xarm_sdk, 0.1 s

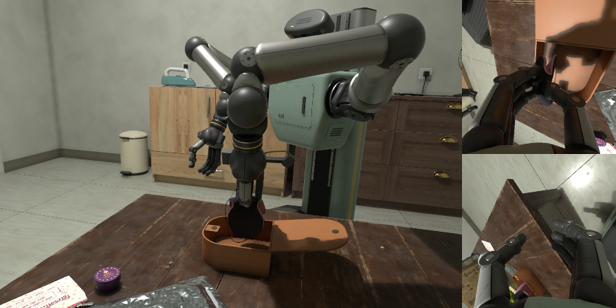R 462 -95 96, 50 9 -86, -85 -14 -51, 42, tips 0 -31 145, 23 29 147, 0 29 147, -23 29 147. L 518 290 125, -25 -29 -93, 62 68 -38, 4, tips 0 8 143, 23 -6 145, 0 -14 148, -23 -7 145. Camera 885 809 379, -51 -83 -23, -86 52 3
right.set_servo_cartesian([461.6, -94.9, 96.4, -149.4, 0.2, -80.2])
right.set_gripper_position(282)
right.move_thumb(0.0, -30.6, 144.9)
right.move_index(23.0, 29.1, 146.8)
right.move_middle(0.0, 29.0, 146.6)
right.move_ring(-23.0, 29.1, 146.6)
left.set_servo_cartesian([517.6, 290.1, 124.7, -157.7, 0.5, 137.8])
left.set_gripper_position(27)
left.move_thumb(0.0, 8.0, 142.8)
left.move_index(23.0, -5.7, 145.3)
left.move_middle(0.0, -13.7, 148.0)
left.move_ring(-23.0, -7.1, 145.0)

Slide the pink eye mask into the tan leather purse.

right.set_servo_cartesian([461.7, -94.8, 96.3, -149.4, 0.3, -80.2])
right.move_thumb(0.0, -30.7, 144.8)
right.move_index(23.0, 29.2, 146.7)
right.move_middle(0.0, 28.6, 146.5)
right.move_ring(-23.0, 29.2, 146.5)
left.set_servo_cartesian([517.7, 290.2, 124.8, -157.7, 0.5, 137.8])
left.set_gripper_position(0)
left.move_thumb(0.0, 4.4, 142.0)
left.move_index(23.0, -4.4, 144.7)
left.move_middle(0.0, -5.9, 145.1)
left.move_ring(-23.0, -6.5, 144.9)
